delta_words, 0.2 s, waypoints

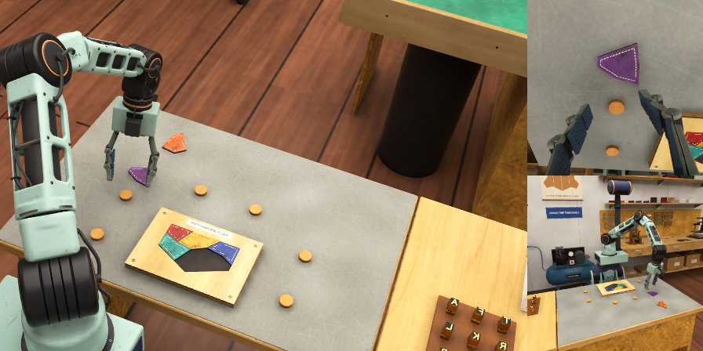R -191 1161 1115, -9 97 -24, 100 8 -4, 76. Base. Camera 1209, 7 71 70, 99 -10 0

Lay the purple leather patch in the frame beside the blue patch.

R right 8 away 11 tipaway 4 ccw 9 tipleft 1 B500500500
